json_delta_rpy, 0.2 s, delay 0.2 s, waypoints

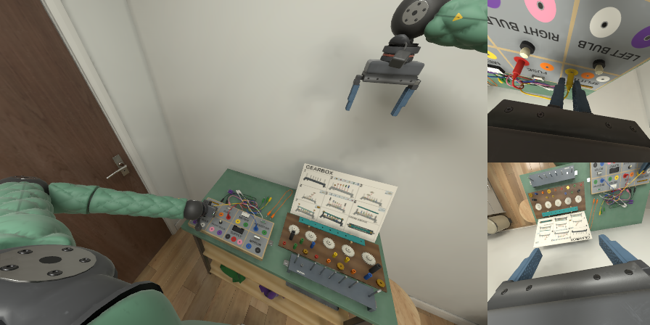R 725 -149 648, 0 0 -100, 0 100 0, 110. L 586 387 61, 63 -3 -78, 5 100 1, 16. Camera 144 34 828, 72 28 -63, 36 -93 0

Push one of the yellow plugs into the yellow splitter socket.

{"right": {"position": {"x": -0.7, "y": -0.2, "z": 0.5}, "rotation": {"roll": 0.0, "pitch": -0.1, "yaw": 0.0}}, "left": {"position": {"x": 4.4, "y": 0.3, "z": 14.4}}}
